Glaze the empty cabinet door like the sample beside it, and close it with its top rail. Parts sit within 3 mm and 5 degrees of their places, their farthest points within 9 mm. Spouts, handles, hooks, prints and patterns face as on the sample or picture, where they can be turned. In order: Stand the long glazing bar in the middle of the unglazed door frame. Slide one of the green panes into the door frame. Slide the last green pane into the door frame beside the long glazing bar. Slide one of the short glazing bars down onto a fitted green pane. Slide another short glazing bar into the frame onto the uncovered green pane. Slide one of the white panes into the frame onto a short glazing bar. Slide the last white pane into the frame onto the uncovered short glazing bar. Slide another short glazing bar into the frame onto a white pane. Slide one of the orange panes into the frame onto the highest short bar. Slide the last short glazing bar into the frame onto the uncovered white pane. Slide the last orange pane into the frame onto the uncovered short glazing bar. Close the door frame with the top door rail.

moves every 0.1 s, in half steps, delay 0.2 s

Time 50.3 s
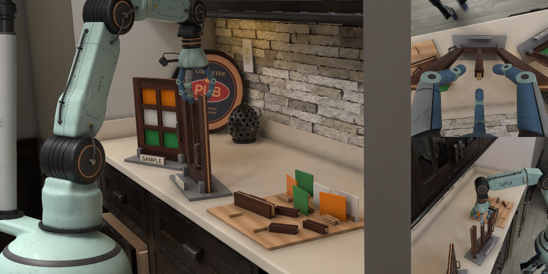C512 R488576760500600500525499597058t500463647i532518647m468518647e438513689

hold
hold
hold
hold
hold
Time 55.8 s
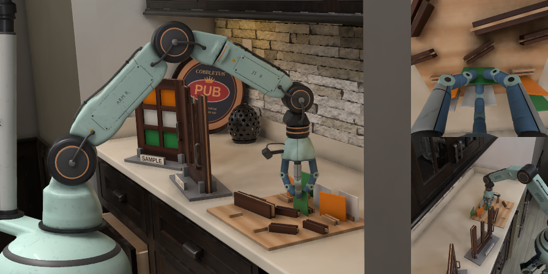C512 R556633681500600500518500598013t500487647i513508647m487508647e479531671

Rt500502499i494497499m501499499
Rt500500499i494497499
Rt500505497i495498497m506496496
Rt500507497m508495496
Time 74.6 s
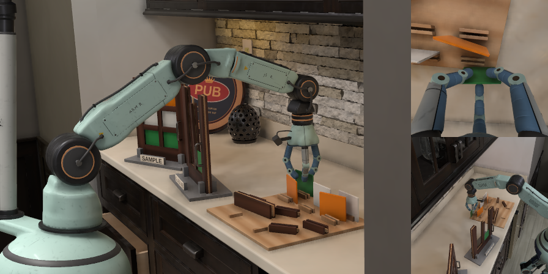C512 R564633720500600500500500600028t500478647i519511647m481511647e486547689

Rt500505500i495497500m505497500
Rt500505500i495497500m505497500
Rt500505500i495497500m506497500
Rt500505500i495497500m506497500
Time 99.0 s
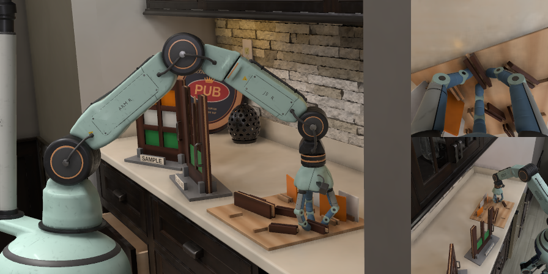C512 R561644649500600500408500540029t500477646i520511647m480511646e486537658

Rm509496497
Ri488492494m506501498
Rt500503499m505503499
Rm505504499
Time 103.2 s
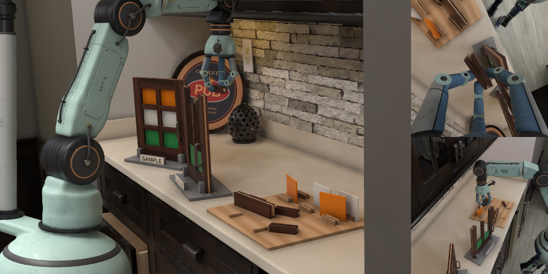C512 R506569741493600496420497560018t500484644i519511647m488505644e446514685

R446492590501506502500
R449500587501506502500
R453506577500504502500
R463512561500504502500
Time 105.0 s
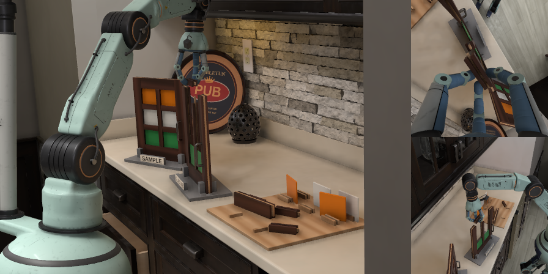C512 R486569774491600496425496567018t500484644i519511647m488505644e446524704

hold
hold
hold
hold
hold
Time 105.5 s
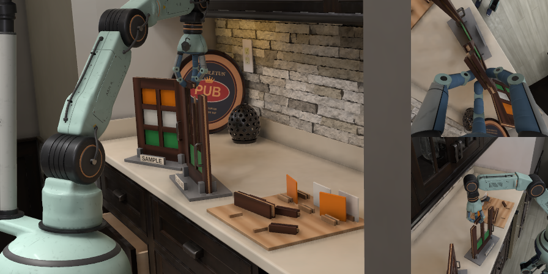C512 R486570773492600497427496568018t500484644i519511647m488505644e445523703

R501500504
R501502506
Ri488492494m506503498
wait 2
Ri487493494m504499498
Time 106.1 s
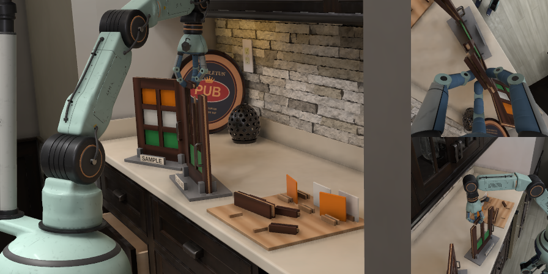C512 R486570774492600497427496568018t500484644i519511647m488505644e446523704

hold
hold
hold
R500502498t500508496i483489491m511498495
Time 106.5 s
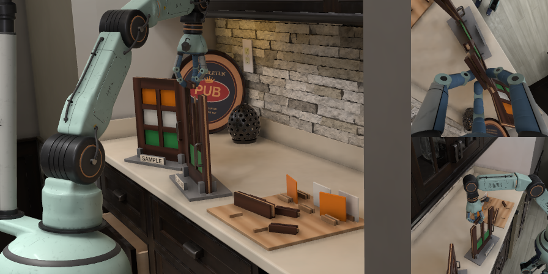C512 R486570774492600497427496568018t500484644i519511647m487504643e446523704

R500504498t500511494i479487488m515496492
R500508498t500511494i479486487m515497492
R500512500t500510495i477484486m514500494
R499514504498496500500t500508497m511504497
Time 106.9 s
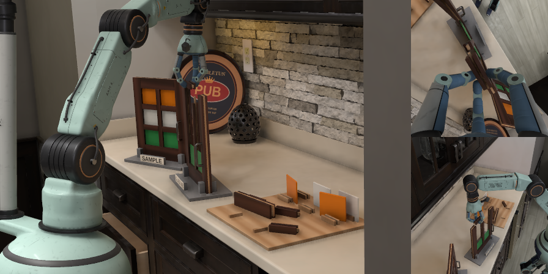C512 R486570774492600497427496568015t500486643i518511647m489501642e445523703

R498516508i479482486m510506497
R498520508500496500500
R499522506m510508498
R499516504
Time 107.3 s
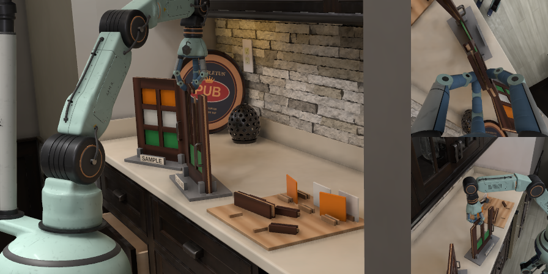C512 R486573774492600496425497567012t500488643i519511647m492498640e446523704

hold
R500504502i475485485m511507496
hold
Rm512508497
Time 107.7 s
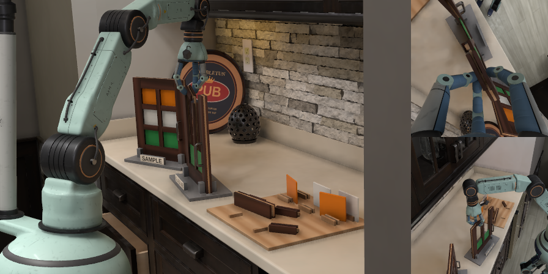C512 R486576775492600496425497566012t500489643i520510647m492499641e446523704

hold
Ri476484485m512509497
hold
hold
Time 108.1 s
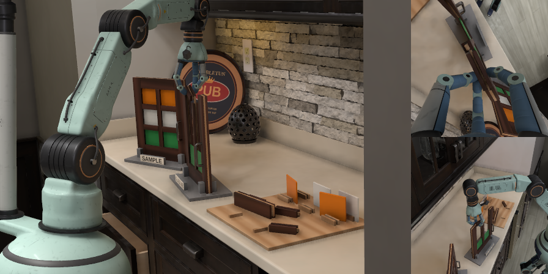C512 R486576775492600496425497566012t500489643i520510647m492500641e445523704

Rt500503499i487491494m505503499
Rt500499500i499500500m500499500
Rt500498500i502501500m498501500
Rt500496500i503502500m496502501
Rt500493501i503502499m491507502
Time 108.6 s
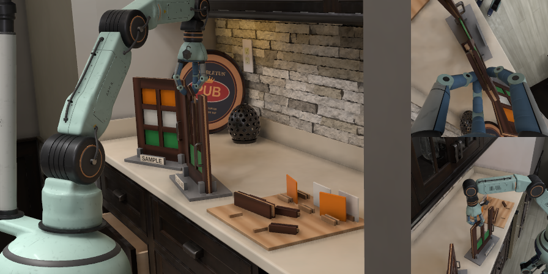C512 R486576775492600496425497566013t500488643i521510647m492499641e445523704

Rt500492502i501502499m490509504
Rt500493503m492509504
Rt500495502i499501499m494507503
Rt500496501i498501499
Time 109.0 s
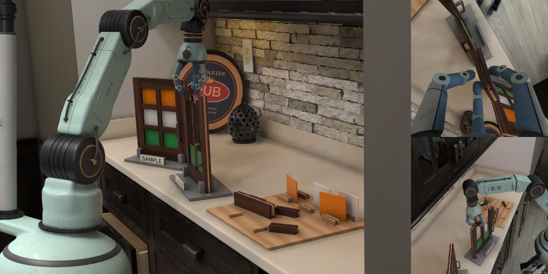C512 R486576775492600496425497566026t500481644i526513647m485505643e445523704

Ri498500499
R500500500500502498500
R500498500501506496500i498499499
R500496502503510495500i497499500m499501501
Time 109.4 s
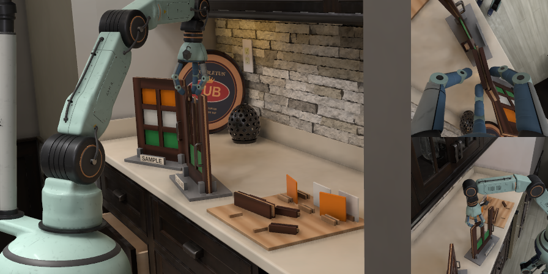C512 R486576775492600496425497566036t500475646i525515646m479511646e445523704

R500496502504512493500i497498500
R500496500504514493500
R498494500502514492500i497498499
R500496500501510494500
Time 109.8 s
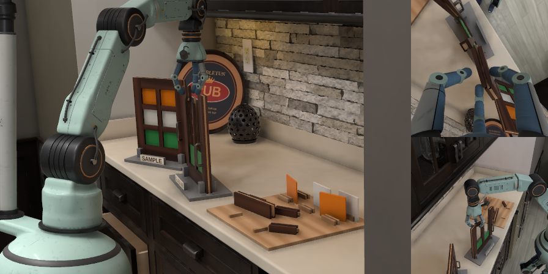C512 R486576775496600498429498570037t500475646i525515647m478512647e444521702

Ri496498499
hold
Rt500505501i498499500m505497500
Rt500510501i499499500
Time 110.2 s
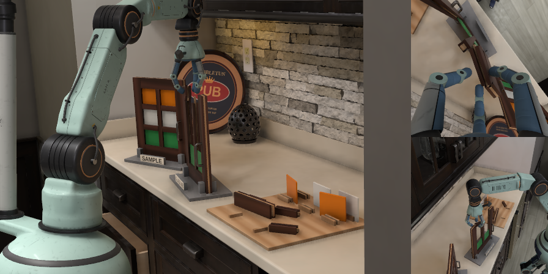C512 R485575775500600500434500575036t500475646i525514647m478512647e442520701

Rt500505500m505497499
Rt500506499i499499499m506497499
Rt500503499i497498499m503499499
Rt500508497i489494496m508496496
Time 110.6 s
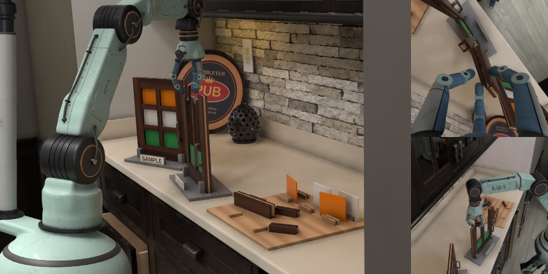C512 R485575775500600500434500575029t500482647i525515647m482510647e442520701

Rt500512494i482489492m514492492
Rt500515492i477486488m518490488
Rt500511494i479488489m514493491
R500500502t500505498i485490493m505501499
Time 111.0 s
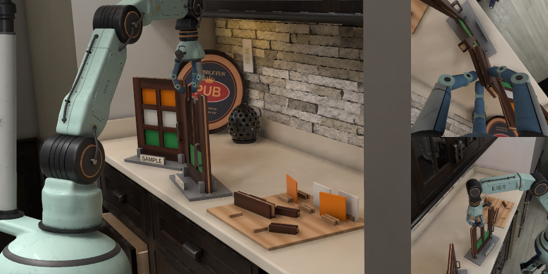C512 R485575775500600500434500575015t500490644i522513646m490505643e442520701

hold
Ri485489493
hold
hold
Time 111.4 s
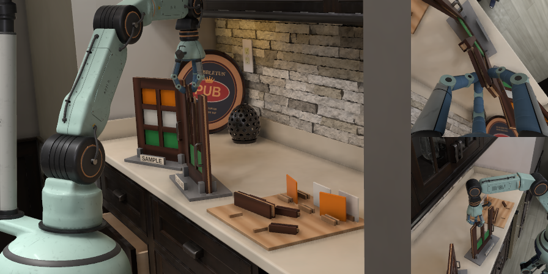C512 R486575775500600500434500575012t500491643i521513646m492502642e442520701

R500494498m506502498
R501486494
R501476496i485488492m506503498
R500470498
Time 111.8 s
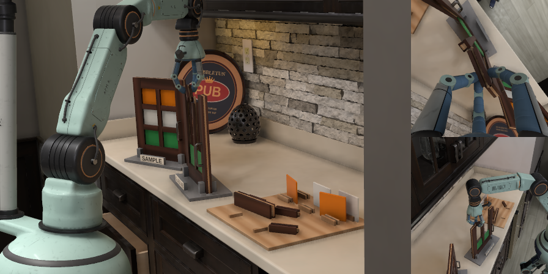C512 R486574775500600500434500575012t500491644i522513646m492502642e442520701

R500470500
R500470500
R500470500
R500468500
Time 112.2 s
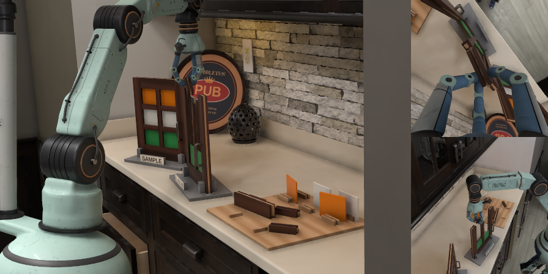C512 R486568775500600500434500575011t500492643i522512646m493503642e442520701

R500468500
R500472500i485488492m506504499
R500484500
hold
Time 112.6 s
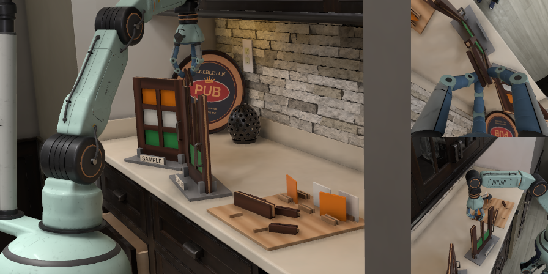C512 R486561774500600500434500575011t500492643i522512646m493503642e443521702

Ri484492493m506497496
hold
hold
hold
